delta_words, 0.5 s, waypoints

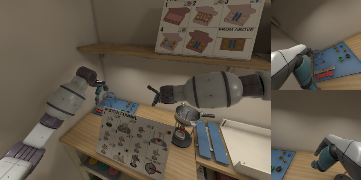R 140 474 600, -31 90 29, 56 -7 82, 10, tips 22 37 154, 23 80 155, 9 55 93. L -254 467 670, -7 100 0, -13 -1 -99, 119, tips 22 30 142, 30 -146 143, 5 -146 144. Base. Camera 695, 0 52 85, 100 0 0

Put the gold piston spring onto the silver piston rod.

R left 129 down 105 away 104 ccw 5t500500500i500500500m500500500 L down 1 tipaway 0t499500500i500500500m500500500 B500500500
